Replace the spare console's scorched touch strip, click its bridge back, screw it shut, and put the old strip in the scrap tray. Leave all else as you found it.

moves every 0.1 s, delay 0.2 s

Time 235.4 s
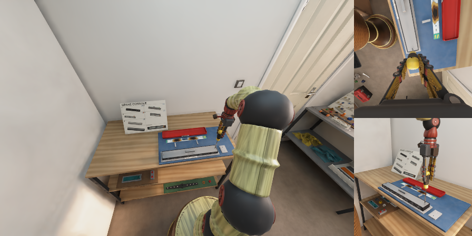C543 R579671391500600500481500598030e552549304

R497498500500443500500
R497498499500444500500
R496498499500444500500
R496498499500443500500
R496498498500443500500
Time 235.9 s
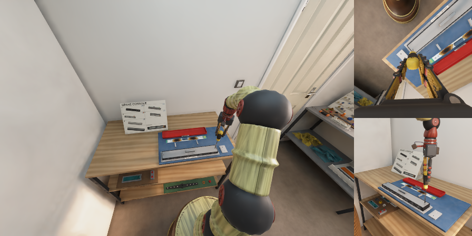C543 R578671391500600500405500531030e551549304

R497498497500443501500
R497498496500443500500
R498498496500443500500
R498498496500443500500
R499498496500447500500
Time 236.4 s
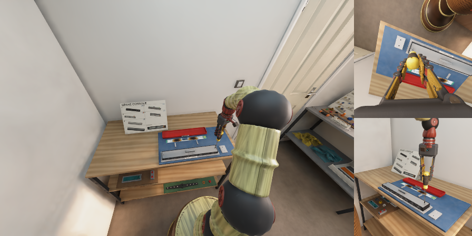C543 R576671391500600500428500431030e550549303

R499498497500467500500
R499498498500488500500
hold
hold
R500498497500476500500
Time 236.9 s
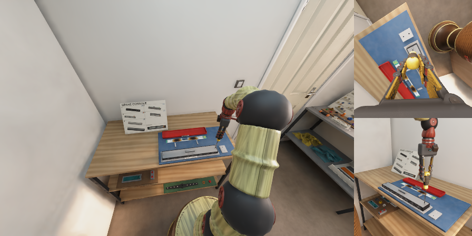C543 R576671390500600500471500404030e550549303

R500498496500456500500
R500498496500468500500
R500498497500489500500
hold
hold
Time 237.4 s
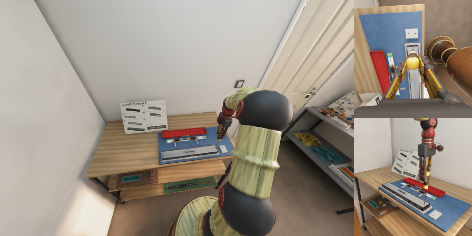C543 R576671389500600499514499401030e550549303

R499502499
R499505499500504500500
R499504500500524500500
R499501500500546500500
R499501501500556500500
R499501501500558500500
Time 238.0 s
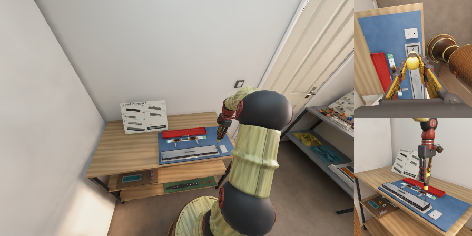C543 R576672390500600500489500401030e550549304

R500501501500558500500
R501501501500559501500
R502501501501559501500
R502501500501558501500
R502501499501558500500
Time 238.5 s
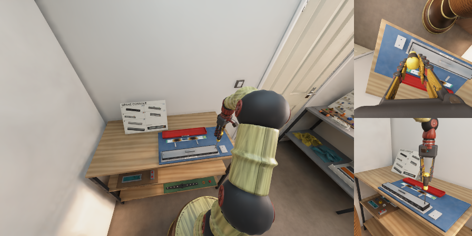C543 R577672392501600499407500463030e551550305

R501501499501559500500
R502501498501559500500
R502501498501558500500
R502501497502558500500
R501501497502559500500
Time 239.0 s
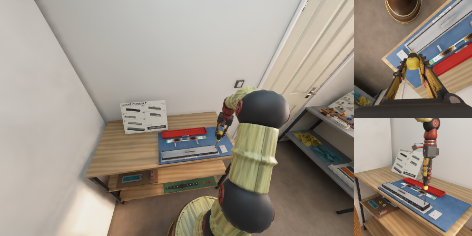C543 R579672392500600499424501565030e552550306

R500501496502559500500
R500501496501558500500
R499501496501558500500
R499501496501559499500
R498501496501559499500
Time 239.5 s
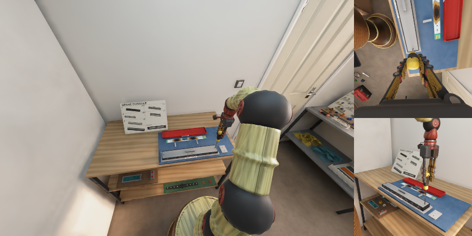C542 R580672390500600499523501597030e552550305

R498501496501559499500
R497501497501558499500
R497501497501554499500
R498497498501531499500
R500493499501502500500
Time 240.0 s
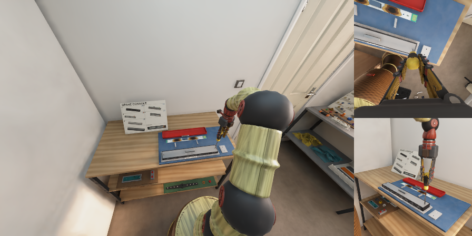C542 R579672389500600499597500526030e551549304

R501493500500473500500
R502495500500453500500
R501497500500445500500
R501497501501444500500
R500498501501444500500
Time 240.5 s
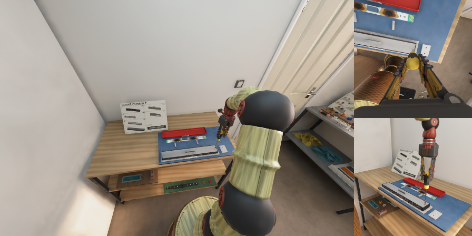C543 R579671389500600500584500555030e551549303

R500498501500443500500
R499498502500443500500
R499498502500443501500
R498498501500443501500
R497498501500443500500
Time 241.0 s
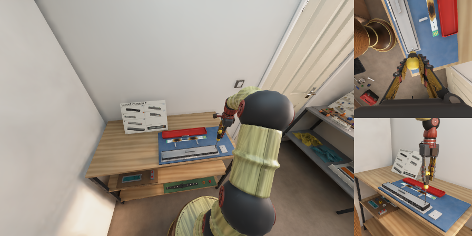C543 R579671391500600500492500600030e552549304

R497498500500443500500
R496498500500443500500
R496498499501443500500
R496498499500443500500
R497498498500444500500
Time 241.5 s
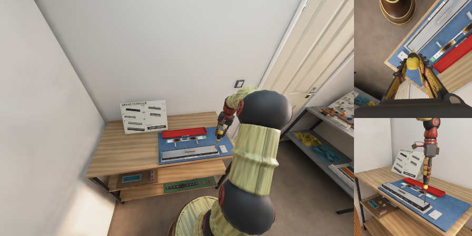C543 R578671392500600500408500540030e551550304

R497498497500444500500
R497498496500443501500
R497498496500443500500
R498498496500443500500
R499498496500443500500
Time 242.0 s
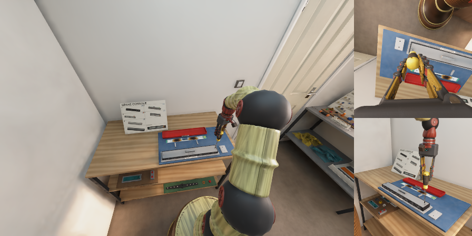C543 R576671391500600500421499439030e550549303

R500498496500443501500
R500498495500447500500
R500498496500467500500
R499498498500488500500
Re501494506
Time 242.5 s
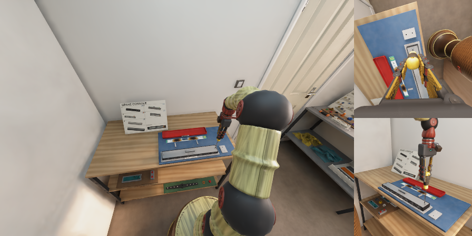C543 R576671389500600500509500400030e550549302

hold
hold
R500502498
R500506498501504500500
R499505499500524500500
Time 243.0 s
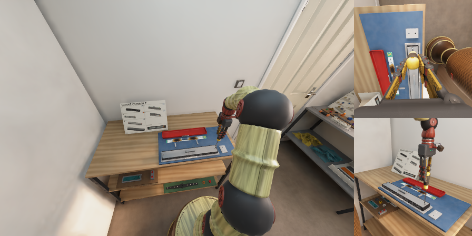C543 R576671389500600499514499401030e550549303

R499501501500546500500
R499501501500556500500
R500501501500558500500
R500501501500558501500
R501501501500558501500
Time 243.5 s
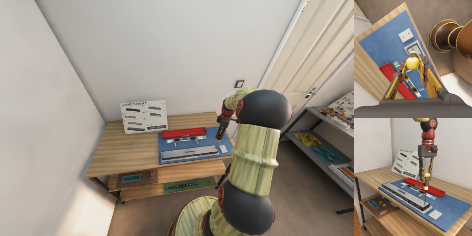C543 R577672391501600500449500414030e551549304

R501501500500558501500
R501501500501558500500
R501501499501559500500
R502501499501559501500
R502501498501558501500
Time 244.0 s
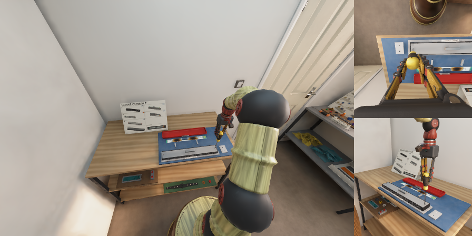C543 R577672392501600499400501506030e551550306

R502501498501558500500
R501501497501558500500
R501501496502558500500
R500501496502559500500
R500501496501559500500
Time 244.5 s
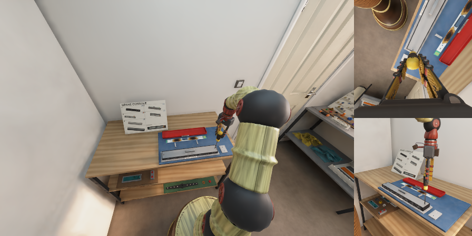C543 R579672391500600499459501591030e552550305

R500501496501558500500
R499501496501558499500
R498501496501559499500
R498501496501559499500
R497501496501558499500
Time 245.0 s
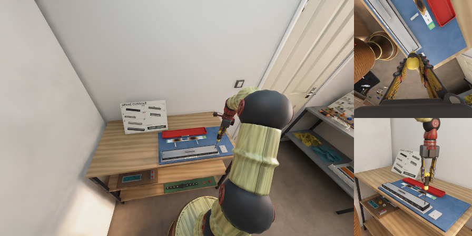C543 R579672390500600499562501578030e552549305

R497501497501553499500
R498497498501530499500
R500493498501502499500
R501493499500474500500
R502495500500453500500
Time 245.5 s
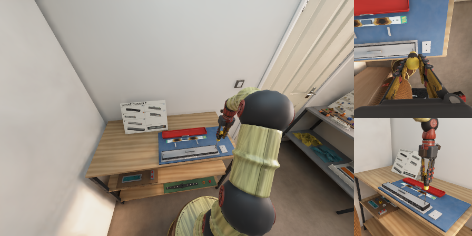C543 R579672389500600500599500511030e551549303

R501497501500445500500
R501498501501444500500
R500498501500443500500
R500498501500443500500
R499498502500443500500
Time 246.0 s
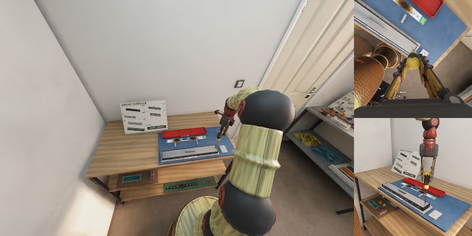C543 R579671389500600500554500584030e551549303

R499498501500443501500
R498498501500444501500
R497498501500444500500
R497498501500443500500
R496498500500443500500
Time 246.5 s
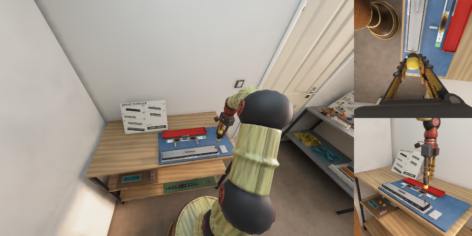C543 R579671391499600500452500588030e551549304

R496498499501443500500
R496498498501443500500
R497497498500443501500
R497498497499443500500
R497498497500443500500
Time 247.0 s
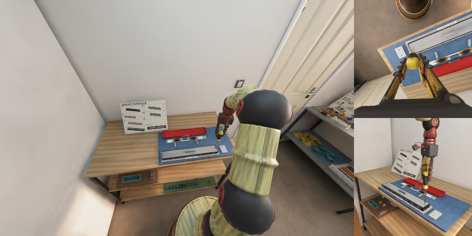C543 R577671391500600500400500499030e551549304

R497498496500443500500
R498498496500443500500
R499498495500443500500
R500498495500443501500
R500498495500447501500
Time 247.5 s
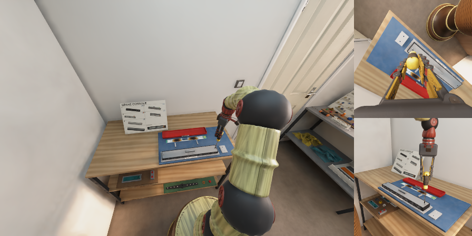C543 R576671390500600500454500411030e550549303

R500499497500467500500
Re500495505
hold
R499498499500500500500
R499498498
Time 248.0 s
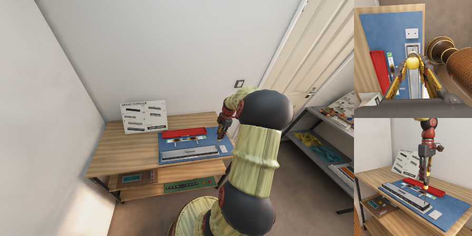C543 R576671389500600500513500401030e550548303

R500502498
R500505498501504500500
R499504500500524500500
R499501501499545500500
R499501501500556500500
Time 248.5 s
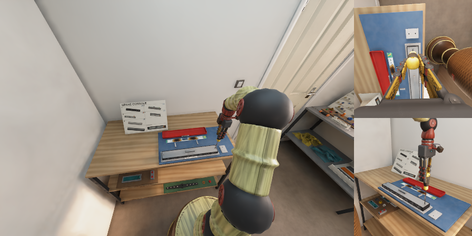C543 R577673389500600500507500400030e551548304

R499501501500558500500
R500501501500558500500
R501501501500559501500
R502501500501559501500
R502501499501558501500
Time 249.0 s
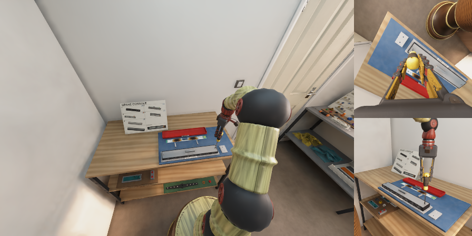C543 R577673391501600499417500444030e551549306

R501501499501558500500
R501501499501559500500
R502501499501559500500
R502501498501558501500
R502501497501558500500
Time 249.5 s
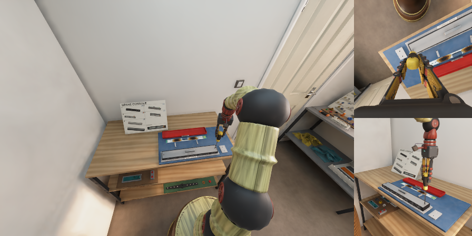C543 R578673392501600499412501548030e552550306

R501501496502559500500
R500501496502559500500
R500501496501558499500
R499501496501558499500
R499501496501559499500
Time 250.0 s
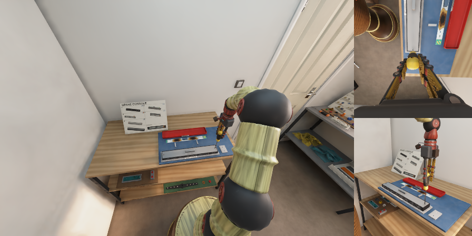C542 R579673391500600499501501600030e552549306

R499501496501559499500
R498501496501558499500
R497501496501558499500
R497501496501554499500
R498497498501531499500
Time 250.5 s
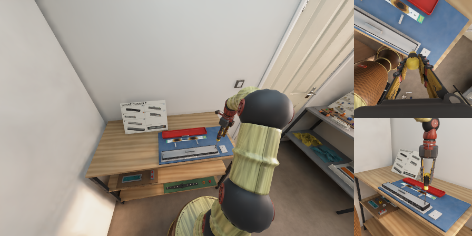C543 R579673389500600499589501545030e552549304

R500493499500502500500
R501493500500473500500
R502495500500453500500
R501497500500445500500
R501498501501444500500
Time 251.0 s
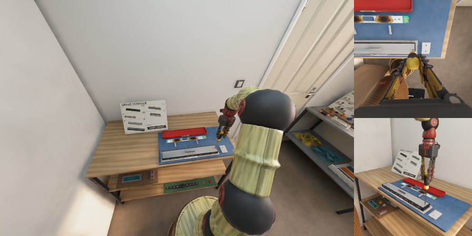C543 R579671389500600500593500536030e551548303

R500498501501444500500
R500498501500443500500
R499498502500443500500
R499498502500443501500
R498498501500443500500
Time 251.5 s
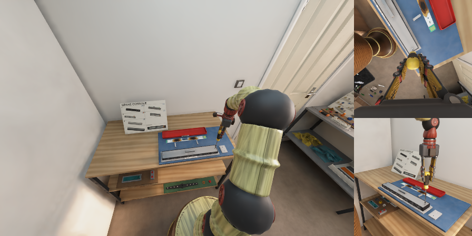C543 R579671390500600500513500599030e552549304

R497498500500443500500
R496498500500443500500
R496498500500443500500
R497498499500444500500
R497498498500444500500
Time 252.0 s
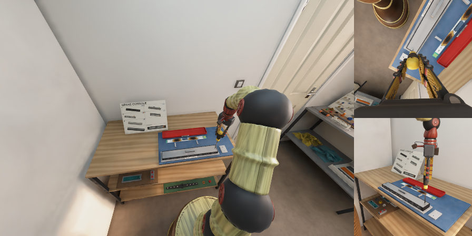C543 R578671391500600500419500559030e551549305

R496498498500443501500
R496498497500443501500
R497498497500443500500
R498498496500443500500
R498498496500443500500
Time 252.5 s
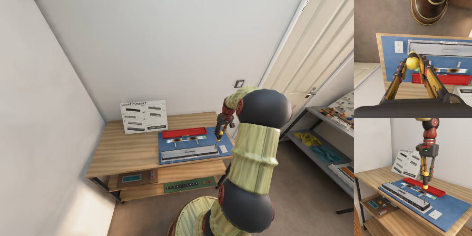C543 R577671391499600500409499458030e551549304

R499498496501443500500
R500498495501443500500
R500497495500447500500
R500498497500467500500
R499498499500488500500
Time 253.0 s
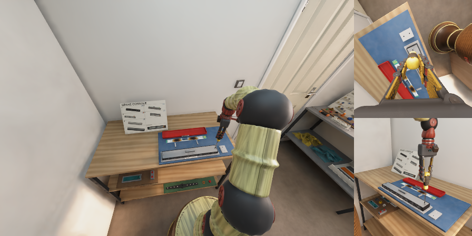C543 R576671389500600500494500400030e550548303

hold
hold
R500503498
R500506498500504500500
R499505499500523500500
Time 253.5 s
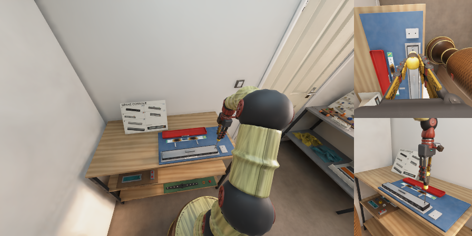C543 R576671389500600500514500401030e550548303

R499501501499544500500
R499501501500553500500
R500501501500555500500
R500501501500556501500
R501501501500556501500
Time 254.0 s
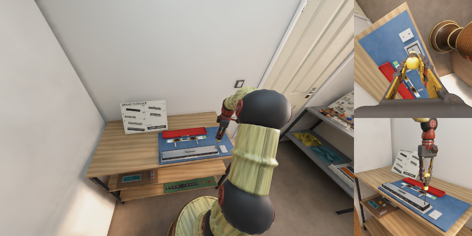C543 R576673390501600500452500412030e551549304

R501501500500556501500
R501501499501556500500
R501501499501555500500
R502501499501555501500
R502501498501556501500
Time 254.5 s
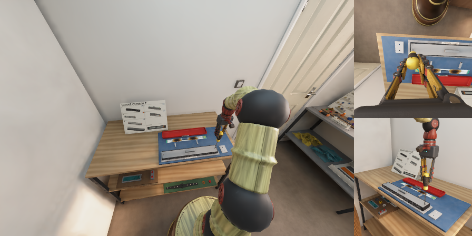C543 R577673392501600499400501498030e551550306

R502501498501556500500
R501501497501556500500
R501501497501556500500
R501501496501556500500
R500501496501555500500
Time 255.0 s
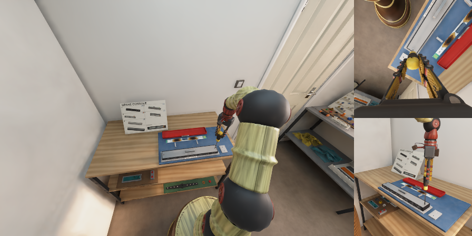C543 R579673391500600499447501585030e552550306

R500501496501555499500
R499501496501552499500
R499501497501534499500
hold
R500502499501503500500
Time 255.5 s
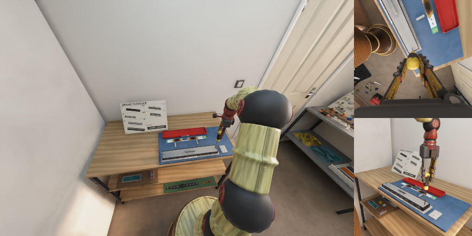C543 R580673390500600499540501592030e552550305

Re501495504
hold
hold
R499501498501513499500
R499501497502524499500
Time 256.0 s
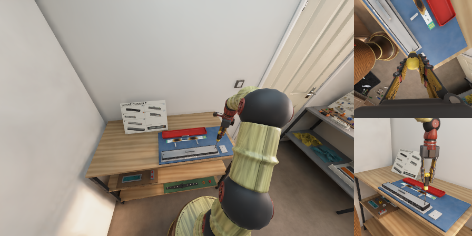C542 R580673390499600499544501590030e552549306

R499501497502518499500
hold
hold
R500501499501499500500
R500500499501496500500
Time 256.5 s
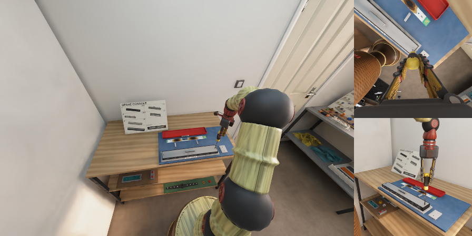C542 R579673390500600500563500578030e552549305

R500498499501493499500
R499494499501492499500
R500486499
R503479502502500501500
R512480511503506504500
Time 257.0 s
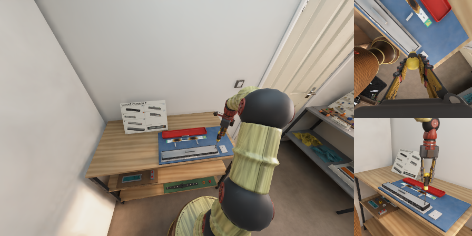C543 R579672389500600500555500584030e551548303

R522485524506513508500
R532496538510521511500
R539505545514526513500
R536511546517529513500
R530512544519530511500
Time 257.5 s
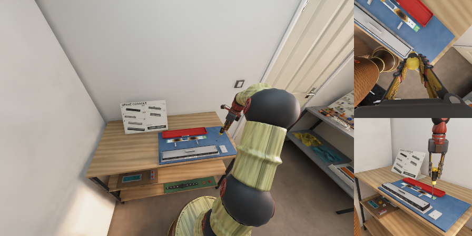C543 R591666402488599512573500569030e562552309

R521514542520530508500
R515516540520528506500
R509522531516522504500
R505525521511516502500
R502527509506509500500
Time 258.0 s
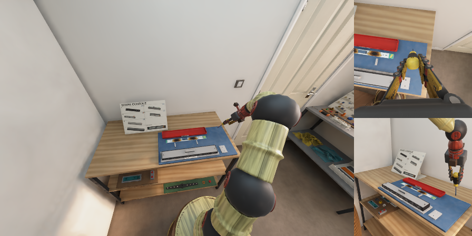C543 R603675426487585551597500523030e568560314

R500527500502503499500
R500525493498500499500
R500522489494500499500
R500520485490500499500
R500524481486500498500
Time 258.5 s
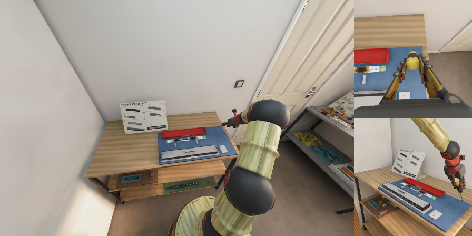C543 R605689429493583556599500513030e570566319

R499529481483500498500
R499528486484500498500
R500525487485500498500
R500522486486500498500
R500522487487500498500
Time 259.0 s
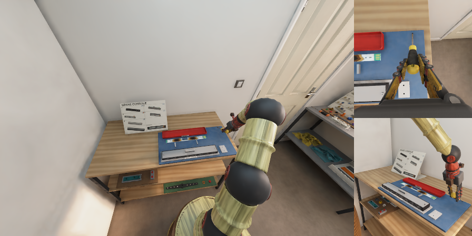C543 R605701421495593536599500513031e572569326

R500523490487500498500
R500523493486500498500
R500523494487499498500
R499517496491499499500
R499511497494500499518
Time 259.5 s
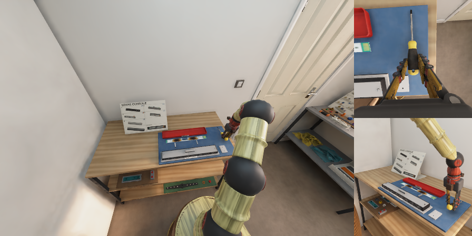C543 R606714417499599513599500512031e573579336

hold
R499505497
hold
R499502498
hold
